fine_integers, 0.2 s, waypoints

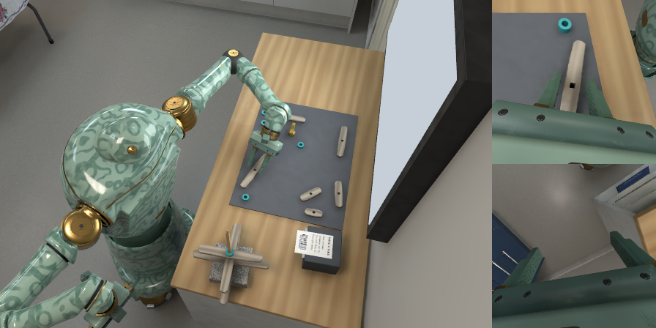R 338 -366 121, 0 0 -100, 9 100 0, 110. L 409 285 37, -6 -67 -74, -100 8 1, 40. Base. Camera 770 -401 1239, -28 47 -84, 87 49 -1
33814,-36630,12097,-1416,-31376,-1,11000,40889,28501,3674,17104,-18540,6485,3971,0,0,0

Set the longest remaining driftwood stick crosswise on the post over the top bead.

33824,-36674,12181,-1412,-31370,75,11000,40889,28501,2274,17089,-18523,6516,3971,4,-70,-8
